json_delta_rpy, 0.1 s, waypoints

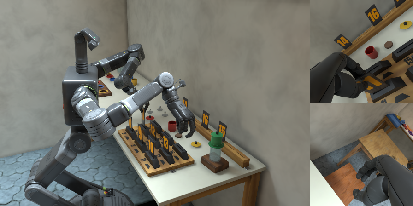R 432 -499 291, 0 0 -100, 58 -82 0, 23, tips 15 28 124, 23 65 125, 7 66 126, -10 40 66, -22 39 59. L 335 28 161, 5 1 -100, -97 -24 -6, 0, tips 15 -39 124, 24 -52 126, 6 -53 125, -10 -43 56, -22 -42 51. Base. Camera 137 -1450 850, 16 90 -40, 98 -18 -1

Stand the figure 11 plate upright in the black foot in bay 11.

{"right": {"position": {"x": -0.2, "y": -0.3, "z": 0.6}, "rotation": {"roll": -0.1, "pitch": 0.0, "yaw": 0.0}, "thumb": {"thumb_x": 0.0, "thumb_y": 0.2, "thumb_z": 0.0}, "index": {"index_x": 0.0, "index_y": -0.1, "index_z": 0.0}, "middle": {"middle_x": 0.0, "middle_y": 0.2, "middle_z": 0.0}, "ring": {"ring_x": -0.1, "ring_y": -0.2, "ring_z": -0.7}, "little": {"little_x": 0.4, "little_y": 0.4, "little_z": -0.8}}, "left": {"position": {"x": 0.4, "y": 1.9, "z": -6.0}, "rotation": {"roll": -0.1, "pitch": -0.8, "yaw": 4.4}, "thumb": {"thumb_x": 1.3, "thumb_y": -9.0, "thumb_z": -3.0}, "index": {"index_x": -0.9, "index_y": 5.1, "index_z": -1.8}, "middle": {"middle_x": 0.2, "middle_y": 3.8, "middle_z": -1.8}, "ring": {"ring_x": -0.3, "ring_y": 0.5, "ring_z": 0.1}, "little": {"little_x": 0.7, "little_y": 0.6, "little_z": 0.5}}, "base": {"forward": 0.0, "left": -0.2, "turn_left": 0.0}}
